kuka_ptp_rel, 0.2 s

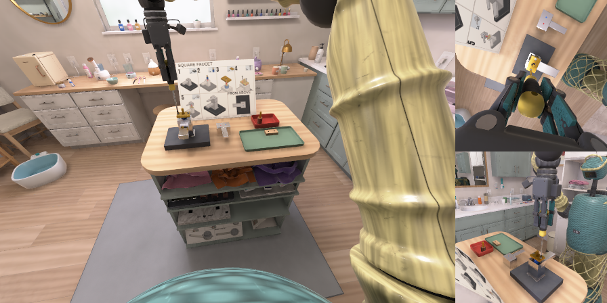R joints 134 -1 61 63 141 90 129, 768 156 298, 0 1 -100, -97 -23 0, 30. Torso joints 504. Base. Camera 131 -33 463, 76 -2 -65, -4 -100 -2

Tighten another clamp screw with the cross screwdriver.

PTP_REL {A1 0.24, A2 0.01, A3 0.39, A4 -0.26, A5 -0.16, A6 0.34, A7 -0.99}
GRIP(20.9)
